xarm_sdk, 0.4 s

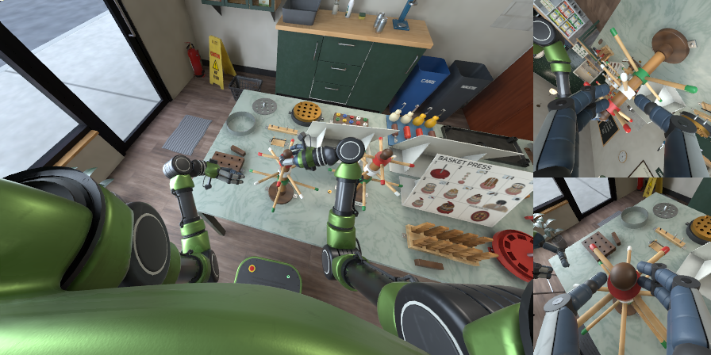R 526 16 352, 51 56 -65, 74 -67 0, 41, tips 0 -30 145, 12 29 146, -12 29 146. L 443 198 259, 11 -93 -35, 70 32 -63, 34, tips 0 26 145, 12 -25 147, -12 -25 147. Base. Camera 98 14 898, 49 10 -86, 20 -98 0
right.set_servo_cartesian([525.6, 16.4, 352.1, 179.9, -49.5, 48.0])
right.set_gripper_position(277)
right.move_thumb(0.0, -29.5, 145.1)
right.move_index(11.5, 28.6, 146.5)
right.move_middle(-11.5, 28.6, 146.3)
left.set_servo_cartesian([442.9, 197.8, 259.3, -118.8, 43.7, 165.8])
left.set_gripper_position(228)
left.move_thumb(0.0, 25.8, 145.3)
left.move_index(11.5, -25.2, 146.8)
left.move_middle(-11.5, -25.0, 146.6)
base.move(0.0, 0.0, 0.0)

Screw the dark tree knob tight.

right.set_servo_cartesian([526.5, 16.6, 350.1, 179.9, -49.4, 47.9])
right.set_gripper_position(273)
right.move_index(11.5, 29.0, 146.4)
right.move_middle(-11.5, 28.7, 146.2)
left.set_servo_cartesian([443.4, 197.6, 259.1, -118.9, 43.6, 165.8])
left.move_thumb(0.0, 25.5, 145.2)
left.move_index(11.5, -25.3, 146.7)
left.move_middle(-11.5, -25.5, 146.6)
base.move(0.0, -0.1, 0.0)
